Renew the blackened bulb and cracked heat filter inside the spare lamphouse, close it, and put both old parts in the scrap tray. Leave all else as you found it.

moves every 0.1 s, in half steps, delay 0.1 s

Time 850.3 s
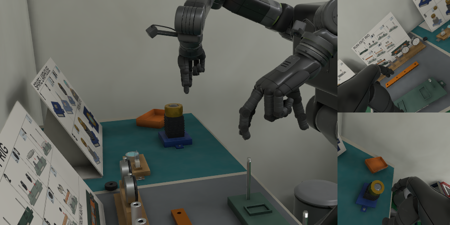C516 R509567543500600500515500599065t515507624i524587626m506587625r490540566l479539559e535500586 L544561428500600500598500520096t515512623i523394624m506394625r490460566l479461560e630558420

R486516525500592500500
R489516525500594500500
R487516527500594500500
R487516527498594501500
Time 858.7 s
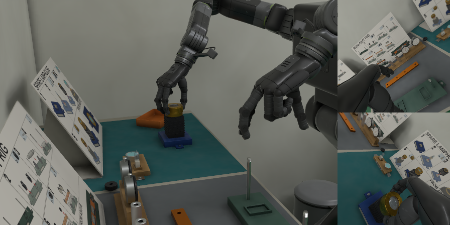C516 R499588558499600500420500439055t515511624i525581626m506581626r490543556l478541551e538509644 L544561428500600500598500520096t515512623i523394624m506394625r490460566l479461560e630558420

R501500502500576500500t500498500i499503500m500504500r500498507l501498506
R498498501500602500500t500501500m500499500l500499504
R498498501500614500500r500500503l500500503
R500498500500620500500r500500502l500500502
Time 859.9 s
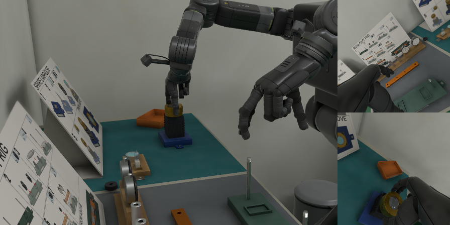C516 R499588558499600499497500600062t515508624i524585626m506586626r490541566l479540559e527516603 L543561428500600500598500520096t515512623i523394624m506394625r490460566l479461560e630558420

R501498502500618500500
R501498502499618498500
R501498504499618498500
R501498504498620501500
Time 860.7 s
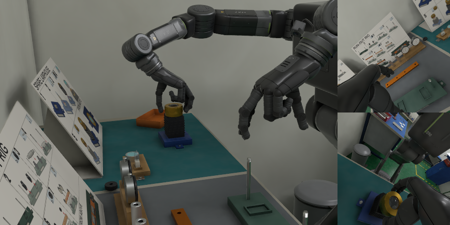C516 R499588558499600500600501496062t515508624i524585626m506586626r490541566l479540560e526526607 L543561428500600500598500519096t515512623i523394624m506394625r490460566l479461560e630558420

R501496502498618501500
R501496502498614501500t500503500i500498500m500497500
R502496503498594501500t500505500i500496500m500495500
R504498502496570501500t500505500i500496500m500495500
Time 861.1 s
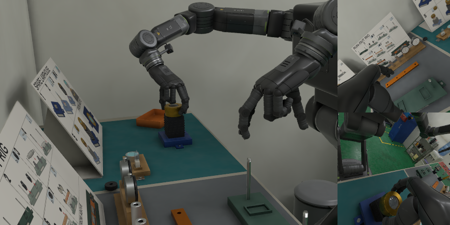C516 R499588558500600501567501426060t515509624i524584626m506584626r490541566l479540560e528524627 L543561428500600500598500520096t515512623i523394624m506394625r490460566l479461560e630558420

R503496500497538502500t500505500i500495500m500495500
R502498503498516501500t500504500i500495500m500494500
R501498502t500499500i500495500m500494500
R501498502500496500500t501502500i500499500m500498499
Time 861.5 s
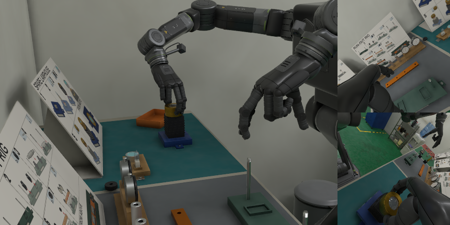C516 R499588558500600500547500412051t514512624i524579626m506579626r490541566l479540560e531522636 L544561428500600500598500520096t515512623i523394624m506394625r490460566l479461560e630558420

R501498504500476500500t501510499i500496499m500496498r500500498l500500499
R501500504500452500500t501518498i499494499m500494498r500500497l500500497
R501500504501422502500t501518498i499491499m500492498
R501498502501400502500t501518498i499490499m500490498r500500497l501500497
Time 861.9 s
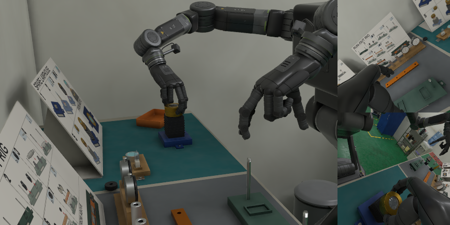C516 R499588558500600500565500424049t515514624i524579625m506578625r490541564l479540558e530524632 L544561428500600500598500520096t515512623i523394624m506394625r490460566l479461560e630558420

R501498502500386500500i499489499r500500497
R501500502500382500500r500500497l501501498
R502500503501380502500r500500497l500500498
R502498503503378500500
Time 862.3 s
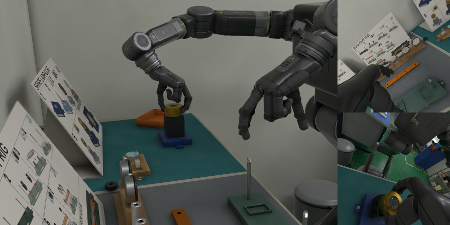C516 R499587558499600499600500490049t516515625i524579626m506578625r490541561l479540555e526527613 L543561428500600500598500520096t515512623i523394624m506394625r490460566l479461560e630558420

R501498502503378500500t499517497r500500497l500500498
R500498503503380500500e508474447
R501498502501380502500e510452463
R501498502501378502500r499501498l500501499
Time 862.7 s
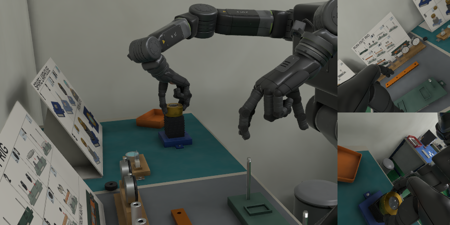C516 R499587558500600500575500567049t515514624i524579626m506578625r490541558l479540553e526525599 L543561428500600500598500520096t515512623i523394624m506394625r490460566l479461560e630558420

R501498502501380502500
R501498502501380502500e507454517
R501498502500380500500r500502499l500501499
R501498502500380500500
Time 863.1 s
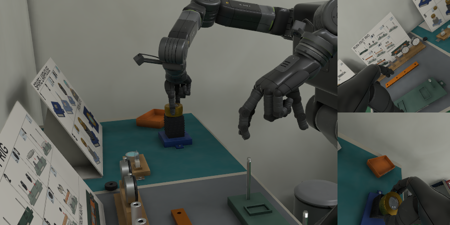C516 R499587558499600500502500600049t515514624i524578626m506578625r490541557l478541552e528515599 L543562428500600500598500519096t515512623i523394624m506394625r490460566l479461560e630558420

R501498502500380500500
R501498502500380500500
R501498502500382500500
R502498503500380500500
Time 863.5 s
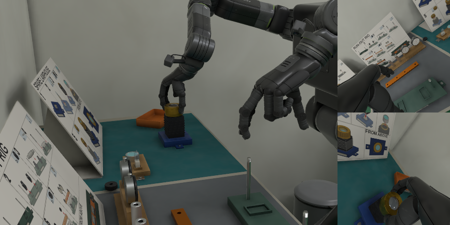C516 R499587558500600500428500569049t514514624i524578626m506578625r490543556l478542551e529508609 L544561428500600500598500520096t515512623i523394624m506394625r490460566l479461560e630558420

R502498503500380500500
R502498503500380500500
R502498503500382500500
R502498503500386500500
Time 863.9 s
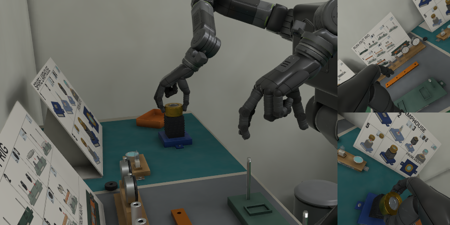C516 R499587558500600500400500495049t514514624i524578626m506578625r490543556l478542551e533506629 L543561428500600500598500520096t515512623i523394624m506394625r490460566l479461560e630558420

R502498503498406501500e526506566
R502498503498430501500
R501498502499462498500e508506521
R500498503499486498500
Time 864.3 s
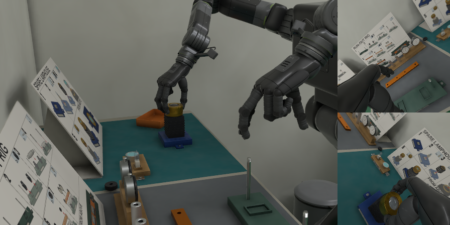C516 R499587558499600500420499439049t514514624i524578626m506578625r490543556l478542551e538507642 L543561428500600500598500520096t515512623i523394624m506394625r490460566l479461560e630558420

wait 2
Rt501513498i499493499m501493498
Rt500505500i500498500m500498500
Rt500499500i500501500m500501500
R502498503500504500500t500499500i500501500
R502500503500522500500t500498500i500502500m500502500
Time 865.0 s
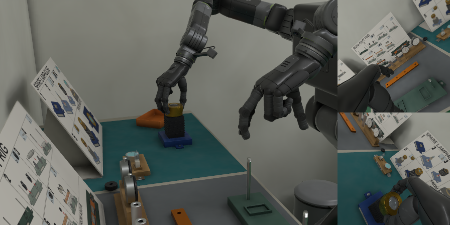C516 R499587558500600500422500438051t514513624i524580626m506579626r490543556l478542551e538508644 L544561428500600500598500520096t515512623i523394624m506394625r490460566l479461560e630558420

R501500502500546500500t500498500i500502500m500502500
R501500502500578500500t500495500i500505500m500506500r500499501l500499501
R501498502500600500500r500499502e471496427
R500498500498614501500t501498500r500498506l501498505
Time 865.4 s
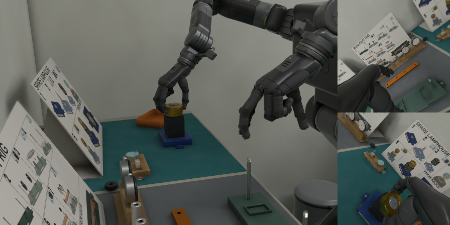C516 R499587558500600500407500462057t514510624i524583626m506582626r490543556l478542551e536509640 L544561428500600500598500520096t515512623i523394624m506394625r490460566l479461560e630558420

R500498500500618500500m500501500r500499504l500499503e471494392
R501498502500622500500r500497504l501499506
R500498503500622500500r500498503
R502500503502622499500r500499503l501499504
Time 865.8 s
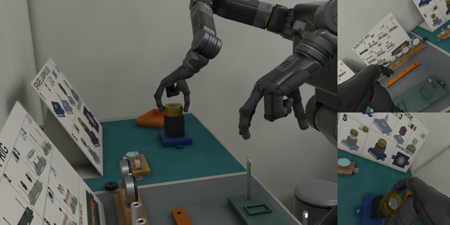C516 R499587558500600499408500540062t515508624i524586626m506586626r490540561l478540556e530508621 L544561428500600500598500520096t515512623i523394624m506394625r490460566l479461560e630558420

R501500502502620499500
R501498502502620499500r500501501
R501498502500620500500r500501501e496532441
R502498503499620498500r500501501e501518444
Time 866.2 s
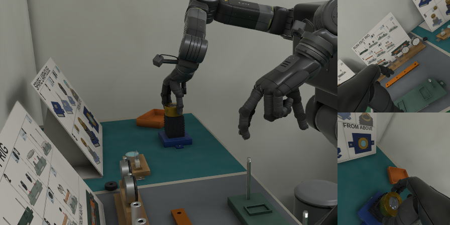C516 R499587558499600500467500594062t515508624i524586626m506586626r490539564l479539559e527514605 L544561428500600500598500520096t515512623i523394624m506394625r490460566l479461560e630558420

R502498503499620498500r500501501
R501498502500620500500
R501500502500618500500r500500501
R500498503498618501500e495526511
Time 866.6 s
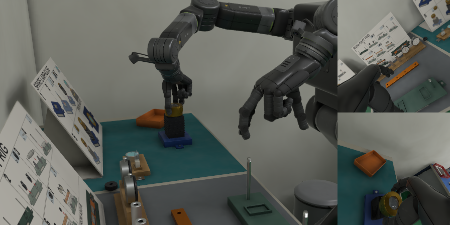C516 R499587558500600500547500588062t515508624i524586626m506586626r490540566l479539560e527519597 L544561428500600500598500520096t515512623i523394624m506394625r490460566l479461560e630558420

R501498504498618501500
R501498504498620501500
R502498503497620500500
R501498504497620500500
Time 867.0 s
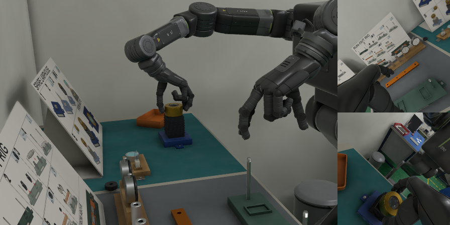C516 R499587558499600500596501526062t515508624i524586626m506586626r490540566l479539560e526524602 L543561428500600500598500520096t515512623i523394624m506394625r490460566l479461560e630558420

R502498503497620500500
R502498503498618501500
R501496502498612501500t500503500i500498500m501497500
R501496502497594500500t500505500i500496500m501495500
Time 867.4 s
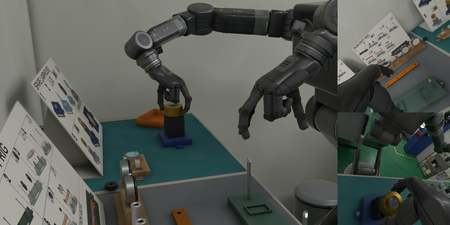C516 R499588558499600501585501448062t515508624i524586626m506586626r490540566l479539560e527524622 L543561428500600500598500519096t515512623i523394624m506394625r490460566l479461560e630558420

R501496502497570500500t500505500m500495500
R504498502498540501500t500505500i500496500m500495500
Rt500504500i500496500m500494500
Rt500499500i500495500m500499500
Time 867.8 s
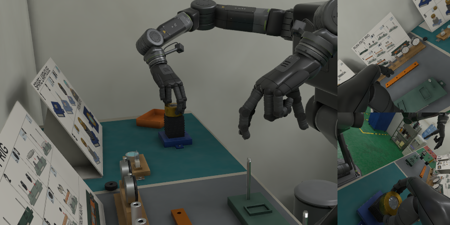C516 R499587558500600500549500413053t515513624i524581626m506581626r490540566l479539560e531522635 L544561428500600500598500520096t515512623i523394624m506394625r490460566l479461560e630558420

R501498502498496501500i500495500
R500498503498478501500t500503500i500499500m500497499
R501498504500454500500t501511499i499497499m500494498r500500498l500500499
R500500503500422500500t501517498i499493499m500491498r500500497l500500497
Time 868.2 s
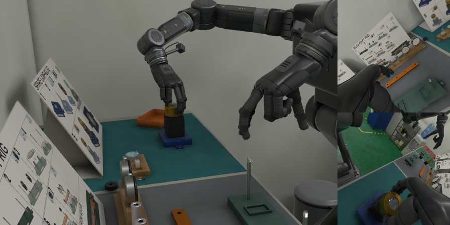C516 R499587558500600500552500415052t515512624i524579626m506579626r490540566l479539560e531522635 L544561428500600500598500520096t515512623i523394624m506394625r490460566l479461560e630558420

R501500502501398502500t501518498i499491499m500490498l501500497
R501498502501384502500t500518498i499490499r500500497
R502498503503380500500m500490498r500500497l501501497
R502498503503380500500e495498395
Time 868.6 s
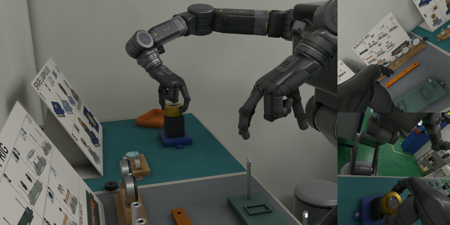C516 R499587558499600499592501461049t516514624i524579626m506578625r490540563l479539557e526525618 L543561428500600500598500520096t515512623i523394624m506394625r490460566l479461560e630558420

R502500503503380500500t500517497r500500497l500500498
R501498504501380502500r500500497l500500498
R500498503501380502500
R500498503501378502500
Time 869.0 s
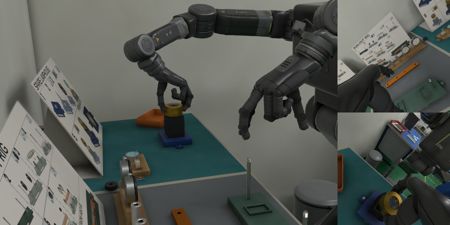C516 R499587558500600499591501540049t515514624i523578626m506578625r491540559l479539554e526525601 L543561428500600500598500520096t515512623i523394624m506394625r490460566l479461560e630558420

R500498503503380500500r499501498l500501499e507464482
R500498503501378502500
R501498502501380502500
R501498502500380500500i500491499r500501499l500501499
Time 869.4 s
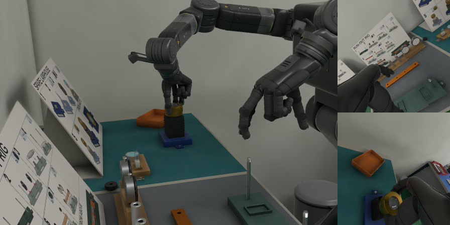C516 R499587558500600500532500595049t515514624i523578626m506578625r490541557l479540552e527518598 L544561428500600500598500520096t515512623i523394624m506394625r490460566l479461560e630558420

R501498502500380500500
R500498503500380500500
R501498502501380502500r500502499
R501498502501380502500e514466577
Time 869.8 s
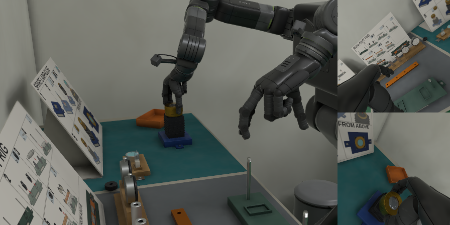C516 R499587558500600500452500588049t515514624i524578626m506578625r490541556l478541551e528511607 L544561428500600500598500519096t515512623i523394624m506394625r490460566l479461560e630558420

R501498502500380500500
R501498502500380500500
R501498502500382500500
R501498502500382500500
